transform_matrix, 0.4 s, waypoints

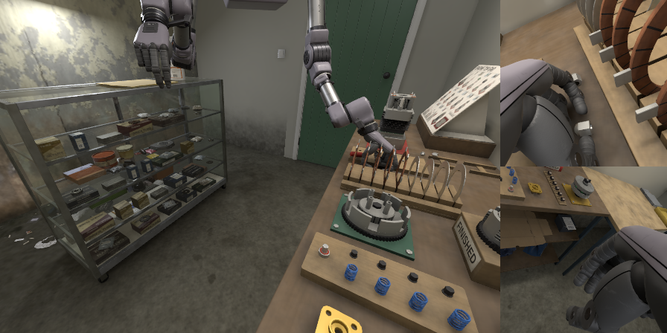R 431 -315 1087, 0 0 -100, 100 0 0, 24, tips 15 27 124, 22 66 126, 5 66 125, -11 41 66, -27 38 60. L 497 339 798, 18 -19 -97, -61 -80 4, 14, tips 15 -26 109, 23 -67 109, 5 -44 74, -11 -40 65, -27 -37 59. Base. Camera 1049 -196 1143, -88 15 -46, 17 99 1
right matrix: 0.001 1.000 0.003 0.431 1.000 -0.001 -0.001 -0.315 -0.001 0.003 -1.000 1.087; gripper: 0.024; thumb: 0.015 0.027 0.124; index: 0.022 0.066 0.126; middle: 0.005 0.066 0.125; ring: -0.011 0.041 0.066; little: -0.027 0.038 0.060
left matrix: 0.776 -0.605 0.178 0.497 -0.577 -0.795 -0.186 0.339 0.254 0.041 -0.966 0.798; gripper: 0.014; thumb: 0.015 -0.026 0.109; index: 0.023 -0.067 0.109; middle: 0.005 -0.044 0.074; ring: -0.011 -0.040 0.065; little: -0.027 -0.037 0.059
base: 0.000 0.000 0.000

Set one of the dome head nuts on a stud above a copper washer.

right matrix: 0.001 1.000 0.002 0.431 1.000 -0.001 -0.001 -0.315 -0.001 0.002 -1.000 1.087; thumb: 0.015 0.027 0.125; middle: 0.005 0.067 0.125; ring: -0.012 0.040 0.066; little: -0.027 0.038 0.059
left matrix: 0.776 -0.606 0.176 0.496 -0.576 -0.794 -0.193 0.338 0.257 0.048 -0.965 0.794; gripper: 0.008; thumb: 0.015 -0.031 0.109; index: 0.022 -0.063 0.109; ring: -0.011 -0.040 0.066
